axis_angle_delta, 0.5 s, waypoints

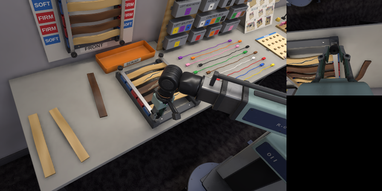R 354 -443 849, 0 0 -100, 100 -4 0, 29. Base. Camera 726 -148 1517, -43 -47 -77, -84 53 14

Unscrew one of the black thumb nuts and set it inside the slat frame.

rotation: 0.00 0.00 1.00 24.7; gripper: 0.0
base: 0.0 0.0 0.0
